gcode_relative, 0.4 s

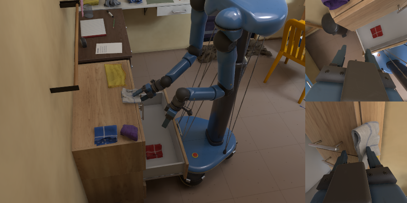R 495 -45 783, 86 0 -51, 51 0 86, 60. L 366 286 879, 35 0 -94, -54 -82 -20, 60. Base. Camera 643 1333 2124, -13 -70 -71, -98 17 1

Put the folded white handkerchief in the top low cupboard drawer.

T1 G91 G1 X-5.3 Y0.0 Z-4.9 A0.0 B-9.9 C0.0 S59.6
